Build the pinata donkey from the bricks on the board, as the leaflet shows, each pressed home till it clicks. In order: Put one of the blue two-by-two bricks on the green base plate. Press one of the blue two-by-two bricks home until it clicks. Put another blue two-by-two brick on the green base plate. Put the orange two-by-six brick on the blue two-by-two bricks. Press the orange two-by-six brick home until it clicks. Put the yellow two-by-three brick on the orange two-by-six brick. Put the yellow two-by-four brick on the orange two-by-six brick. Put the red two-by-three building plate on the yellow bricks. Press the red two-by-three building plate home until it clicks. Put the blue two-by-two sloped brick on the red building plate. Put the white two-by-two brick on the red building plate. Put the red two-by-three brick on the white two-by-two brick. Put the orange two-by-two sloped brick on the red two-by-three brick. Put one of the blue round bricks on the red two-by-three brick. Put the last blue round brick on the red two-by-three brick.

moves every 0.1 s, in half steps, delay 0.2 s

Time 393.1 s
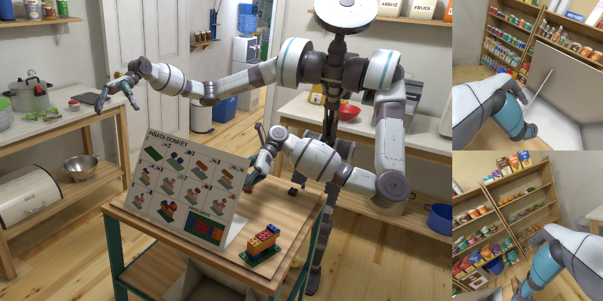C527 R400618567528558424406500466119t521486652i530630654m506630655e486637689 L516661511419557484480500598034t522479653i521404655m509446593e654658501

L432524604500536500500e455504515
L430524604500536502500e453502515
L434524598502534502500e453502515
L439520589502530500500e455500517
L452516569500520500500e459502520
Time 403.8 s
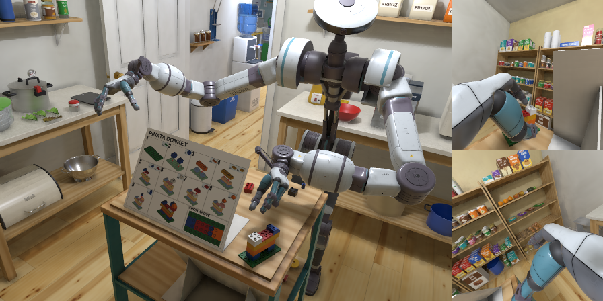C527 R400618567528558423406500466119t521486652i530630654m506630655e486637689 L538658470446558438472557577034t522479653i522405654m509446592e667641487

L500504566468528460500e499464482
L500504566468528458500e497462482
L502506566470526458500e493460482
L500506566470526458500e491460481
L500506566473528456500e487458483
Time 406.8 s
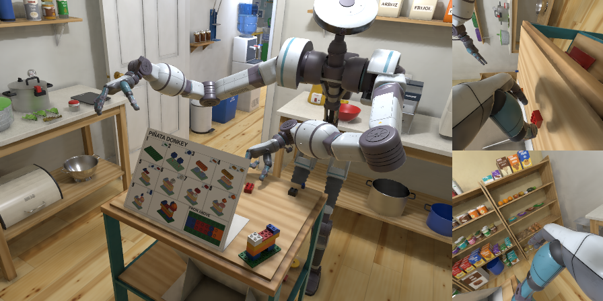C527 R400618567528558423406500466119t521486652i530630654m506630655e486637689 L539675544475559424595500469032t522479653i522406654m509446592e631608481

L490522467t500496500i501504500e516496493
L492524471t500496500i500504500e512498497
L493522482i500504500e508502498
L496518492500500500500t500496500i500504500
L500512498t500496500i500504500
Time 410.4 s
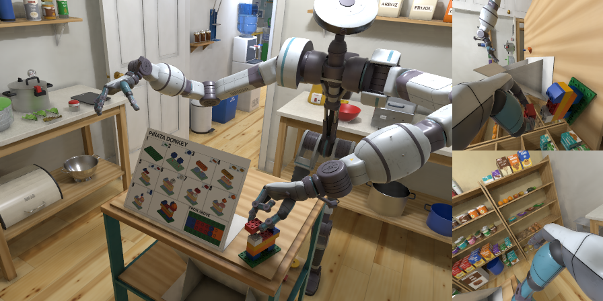C527 R400618567528558424406500466119t521486652i530630654m506630655e486637689 L534655442438559448564500423013t521465653i523419654m509445579e680569471

L500502498
hold
hold
hold
hold
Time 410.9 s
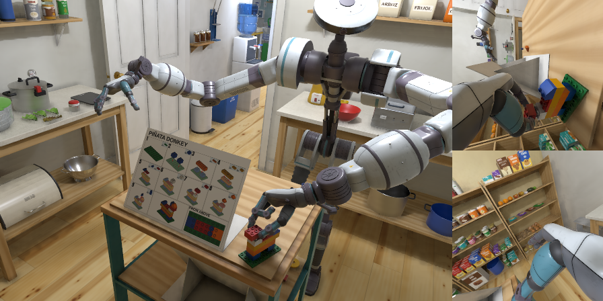C527 R400618567528558424406500466119t521486652i530630654m506630655e486637689 L534659441438559448565500424013t521465653i523419654m509445579e680571471

L500500500502500502500
L500502498504500504500
L502504498
L502506498
hold
L498504502t503482495m500499499
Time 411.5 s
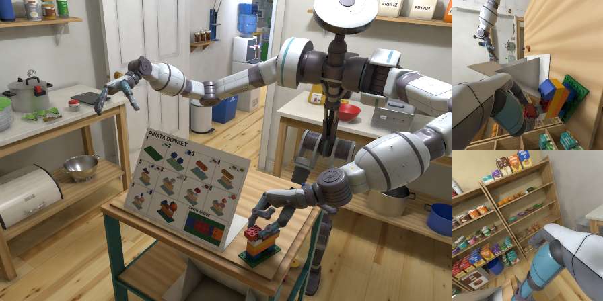C527 R400618567528558424406500466119t521486652i530630654m506630655e486637689 L535659441437559449565503424013t521465653i523419654m509445579e681573471

L498506502
L500508502
L500510500
L500514500502500502500
L500516500
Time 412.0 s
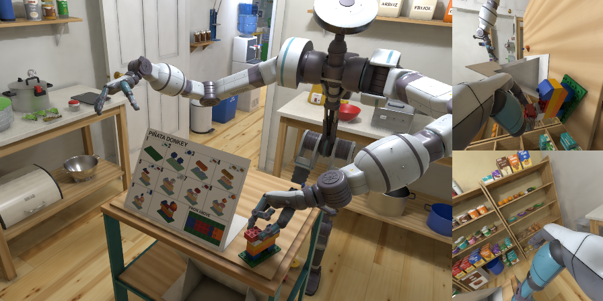C527 R400618567528558423406500466119t521486652i530630654m506630655e486637689 L534660441437559449565503424013t521465653i523419654m509444578e681575471

L502520498504500502500
L500520498504500502500
L500522498504500502500
Lt507482496
hold
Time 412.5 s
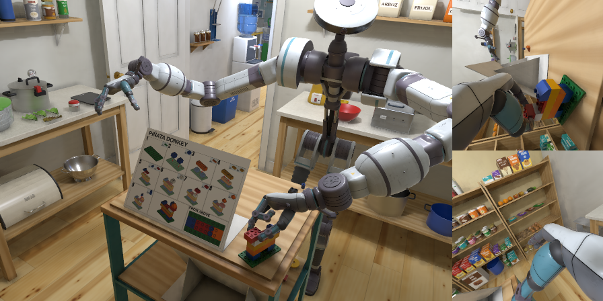C527 R400618567528558423406500466119t521486652i530630654m506630655e486637689 L535661441436558450565506424013t519464652i523419654m509444578e683579471

L498510500500500498500
L498504500498500496500
L500504498
hold
hold
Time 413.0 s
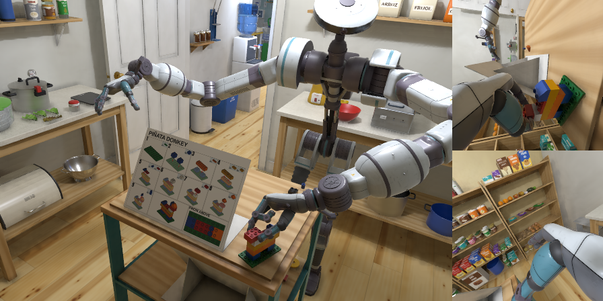C527 R400618567528558424406500466119t521486652i530630654m506630655e486637689 L534662441436558449565505424013t520465653i523419654m509444578e682578471

hold
L500502500498500498500t503491498i501509498
L500500500t500501500i500501500
L498500500498500498500i500499500
L498498500
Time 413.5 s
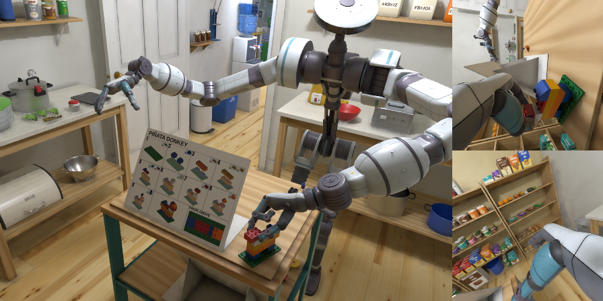C527 R400618567528558423406500466119t521486652i530630654m506630655e486637689 L535662441437558449565503424014t520466653i523418655m509444578e682577471

Lt501500500i500499500
L500496500t500501500
L500488500t500505500i499495500m500500501
L502478500t500511500i498490500m500501506
L506462506t501512500i499488500m500500507
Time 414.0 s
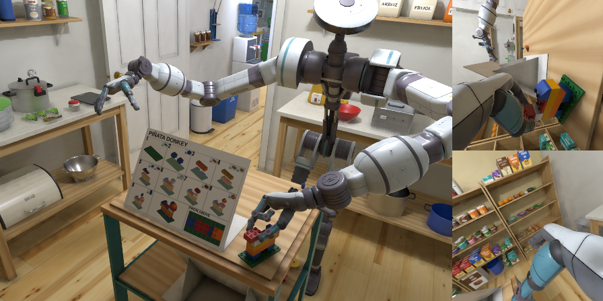C527 R400618567528558424406500466119t521486652i530630654m506630655e486637689 L534660441437558449565503424018t520468653i523415655m509444579e681575471

L507454514t501508500i499493500m500500507
L502460528i500498500m499500507
L497482546500502500500m499501506
L493502578500504500500m500501505
L492508604500506500500m500500502
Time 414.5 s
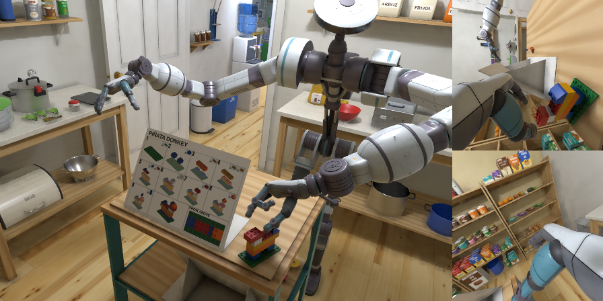C527 R400618567528558423406500466119t521486652i530630654m506630655e486637689 L535652447437558449565503424035t521480653i522405655m508445590e684568472

L495512626498508500500m500500502
L496512636498508500500
L496514640498508500500
L496514640500510500500
L492516638500510500500
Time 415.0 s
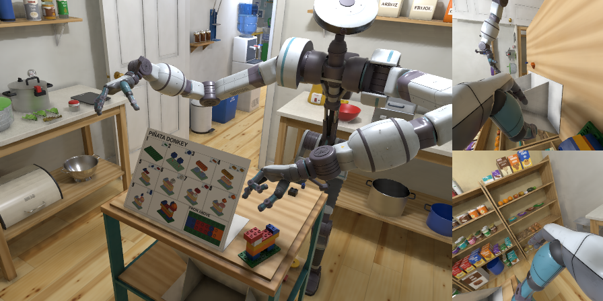C527 R400618567528558423406500466119t521486652i530630654m506630655e486637689 L533654478434558451560501420034t521480653i522405655m508445593e683569472

L486516637500510500500
L472520635500508500500
L459522626498508502500
L438524609498508502500
L423526590500508502500e391532506
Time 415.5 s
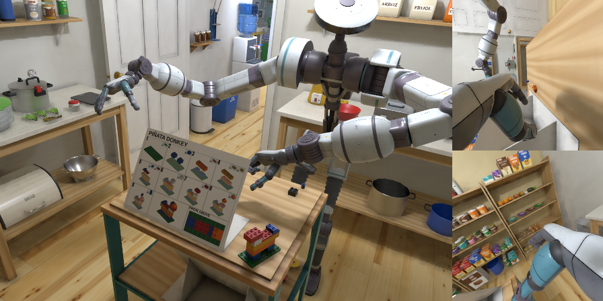C527 R400618567528558424406500466119t521486652i530630654m506630655e486637689 L528659512431557456554501416034t521480653i522405655m508445593e671576471

L404528568500508500500e381526513
L391530556498510500500e379528521
L385530545498508502500e380530527
L391530542500508502500e390528532
L416526537e416526527
